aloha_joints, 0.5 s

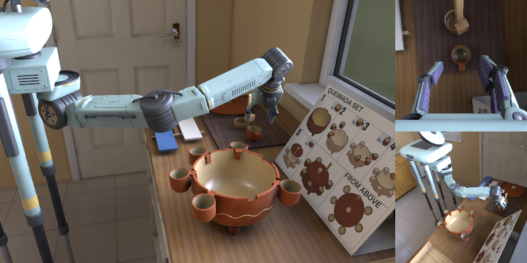R joints 41 98 -73 51 -70 100 -68, 870 -81 123, 4 43 -90, 99 -10 0, 70. Torso joints 610. Base. Camera 420 -1077 629, 20 86 -47, 97 -22 1
[0.722, 1.702, -1.269, 0.884, -1.220, 1.743, -1.191, 0.58, 0.610, 0.000, 0.000, 0.000]

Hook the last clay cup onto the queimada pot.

[0.640, 1.685, -1.291, 0.814, -1.233, 1.771, -1.333, 0.58, 0.610, 0.000, 0.000, 0.000]
